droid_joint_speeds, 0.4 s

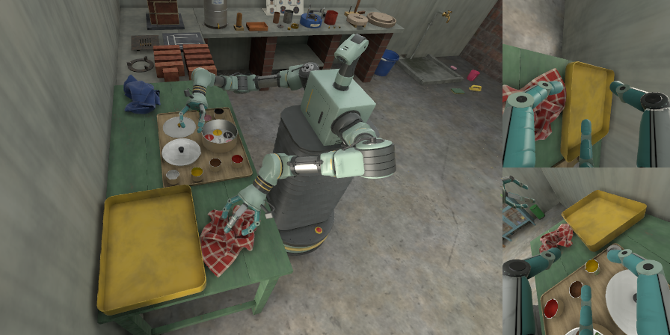R joints 61 32 -36 84 -112 84 -98, 631 -98 237, 30 81 -51, 45 -58 -68, 77, tips 0 -51 147, 38 22 147, -38 22 147. L joints -38 134 24 113 75 -62 -48, 584 420 256, 64 34 -69, 48 53 70, 80, tips 0 48 147, 42 -24 147, -42 -24 147. Torso joints 304. Base. Camera 717 820 1038, -25 -60 -76, -95 28 9

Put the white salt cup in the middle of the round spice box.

[0.02, -0.23, -0.12, -0.06, -0.55, -0.17, 0.95, 0.43, 0.000, -0.002, 0.001, 0.011, 0.008, 0.000, -0.011, 0.008, 0.000, 0.00, 0.00, 0.00, 0.00, 0.00, 0.00, 0.00, 0.43, 0.000, 0.000, 0.000, 0.000, 0.000, 0.000, 0.000, 0.000, 0.000, 0.000, 0.000, 0.000, 0.000]
